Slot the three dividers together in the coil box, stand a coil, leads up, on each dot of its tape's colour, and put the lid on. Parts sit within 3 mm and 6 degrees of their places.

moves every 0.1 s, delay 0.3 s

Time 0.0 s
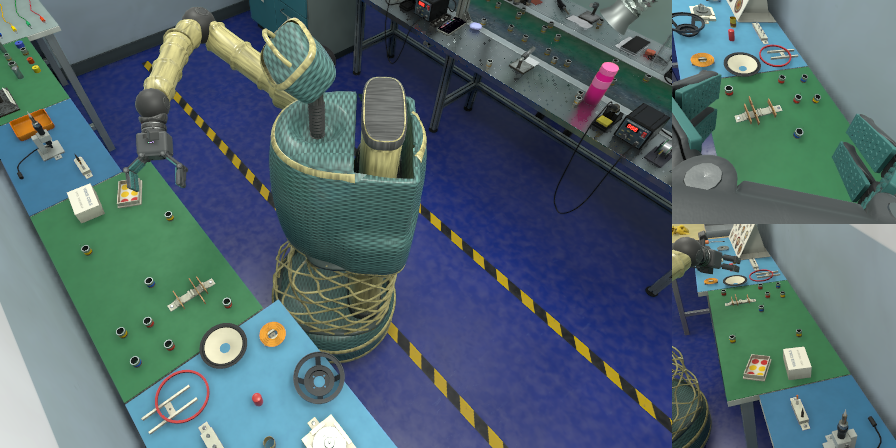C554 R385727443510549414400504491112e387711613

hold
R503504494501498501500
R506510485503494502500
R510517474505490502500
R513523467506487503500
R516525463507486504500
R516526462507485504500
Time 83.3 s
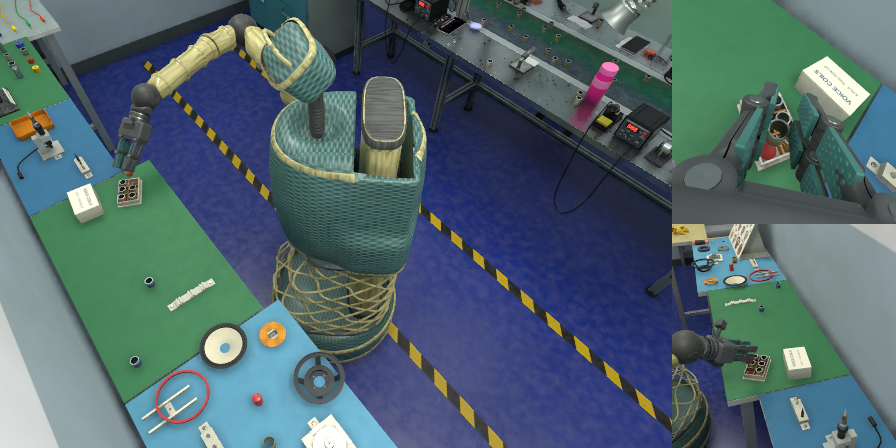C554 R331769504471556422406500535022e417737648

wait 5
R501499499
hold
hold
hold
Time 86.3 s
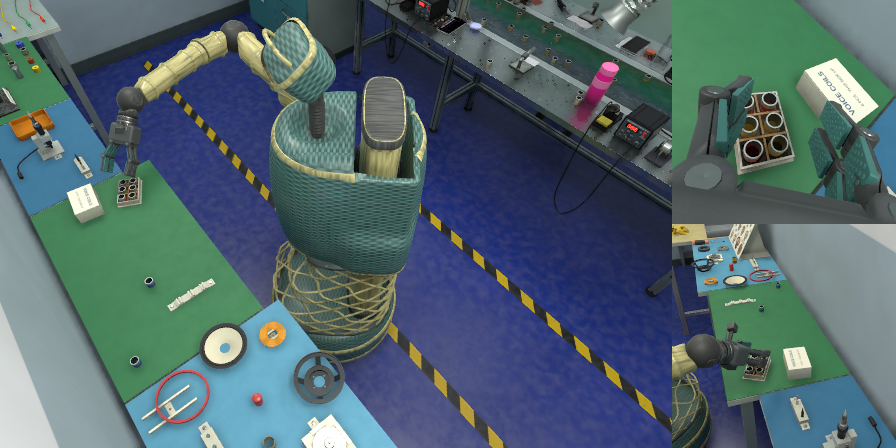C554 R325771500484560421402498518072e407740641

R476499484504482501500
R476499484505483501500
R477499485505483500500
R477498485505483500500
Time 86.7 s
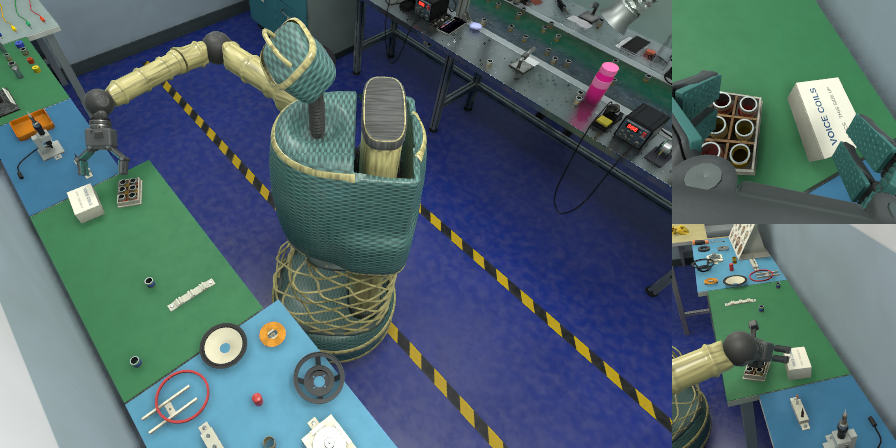C554 R315771494506564423400497491112e392743627

R476499485505483501500
R478500486505484501500
R485505489503489501500
R491509494502493501500
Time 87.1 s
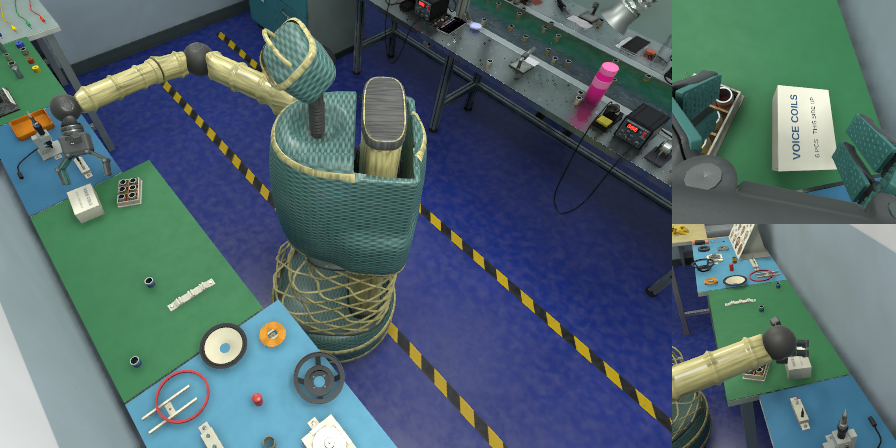C554 R304770487525569432406499465112e378743609

R496507499
R498503499
hold
hold
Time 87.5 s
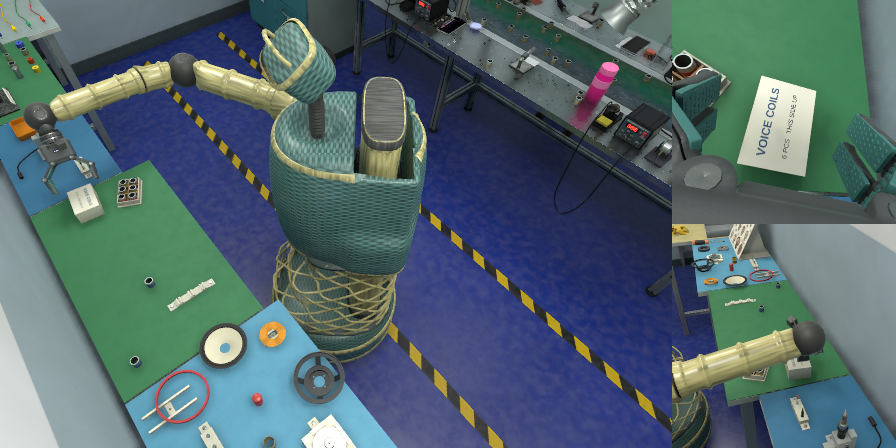C554 R297772483536572440415500448112e370742593

R499506501500500500478
R499512501
R498517501
R498517502
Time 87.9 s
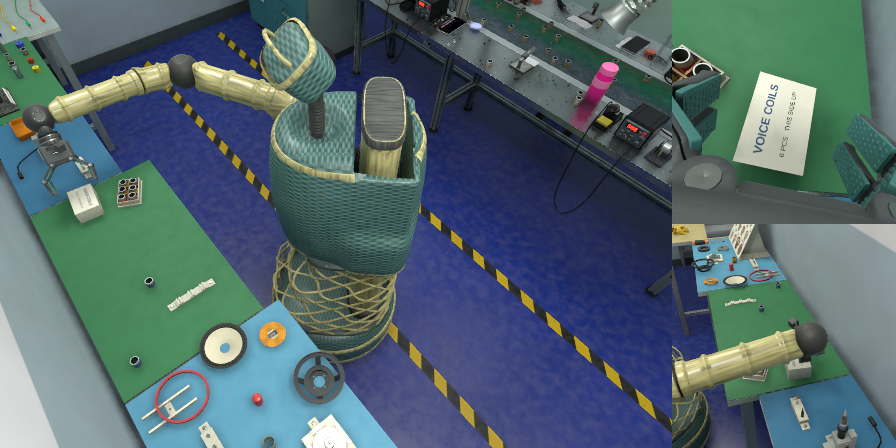C554 R297773483536572441415500447112e370742592

R498515502
R498512501501500500500
R499508500
hold
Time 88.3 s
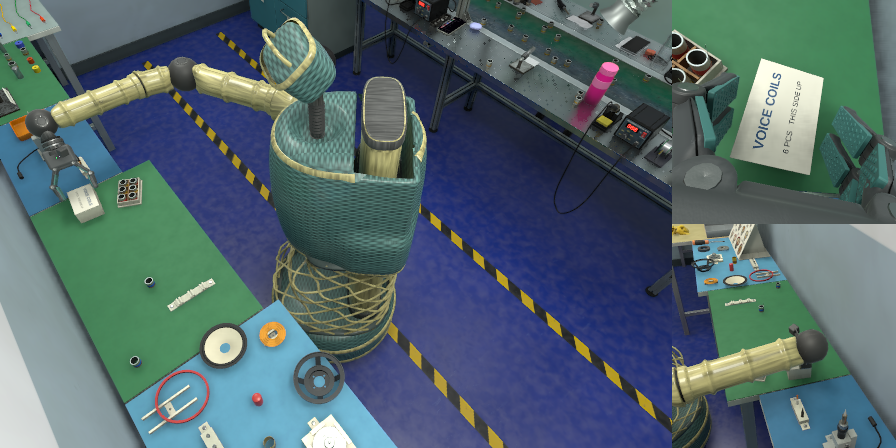C554 R296779483537572441415500447090e370746592

hold
R500499500500500500478
hold
hold
